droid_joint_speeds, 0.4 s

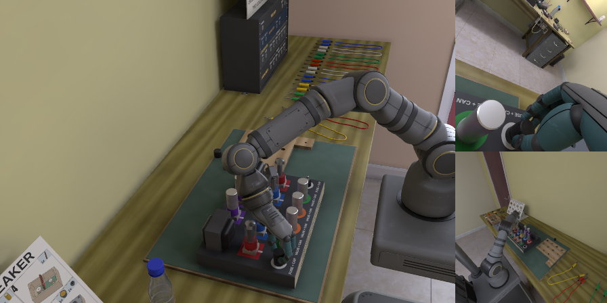R joints -16 44 34 71 13 80 -107, 356 348 84, 0 0 -100, -85 53 0, 18, tips 13 22 105, 18 53 106, 3 53 106. Torso joints 460. Base. Camera 194 988 781, 32 -77 -55, -94 -35 -5

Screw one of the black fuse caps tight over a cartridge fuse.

[0.14, -0.86, -0.13, 1.18, 0.62, -1.52, 1.23, 0.98, 0.002, 0.034, -0.009, -0.002, -0.004, -0.005, 0.000, 0.002, -0.004, 0.000, 0.000, 0.000, 0.000]
